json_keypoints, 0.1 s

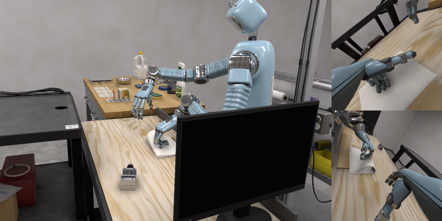R 565 15 100, -7 -14 -99, 0 99 -14, 108, tips 16 23 126, 25 155 127, 7 155 127, -11 156 122, -28 156 103. L 362 204 16, -17 -19 -97, -80 -54 25, 4, tips 118 -58 67, 22 -79 114, 5 -78 113, -11 -77 110, -34 -114 107. Camera -169 1415 562, 39 -88 -27, -91 -41 3
{"right": {"points": [573.2, 32.1, 218.9, 564.9, -47.9, 109.2, 565.2, 78.9, 91.5], "thumb": [16.1, 22.8, 126.3], "index": [24.9, 155.2, 127.3], "middle": [6.5, 155.2, 127.3], "ring": [-11.4, 155.9, 122.4], "little": [-28.0, 155.9, 103.0]}, "left": {"points": [382.3, 226.4, 132.4, 352.7, 197.1, 19.2, 371.8, 210.0, 13.4], "thumb": [118.0, -58.2, 66.7], "index": [21.7, -78.5, 113.8], "middle": [4.9, -78.5, 113.3], "ring": [-11.3, -77.5, 109.7], "little": [-34.3, -113.7, 106.5]}}

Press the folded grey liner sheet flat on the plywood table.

{"right": {"points": [573.2, 32.1, 218.9, 564.8, -47.8, 109.2, 565.2, 78.9, 91.5], "middle": [6.6, 155.1, 127.3], "ring": [-11.4, 155.8, 122.5]}, "left": {"points": [381.7, 226.0, 124.6, 351.8, 195.3, 11.8, 372.3, 209.1, 5.5], "thumb": [118.0, -56.7, 66.7], "index": [21.8, -78.9, 113.5], "middle": [4.8, -79.1, 113.7], "ring": [-11.3, -77.8, 109.4], "little": [-34.3, -112.9, 106.2]}}
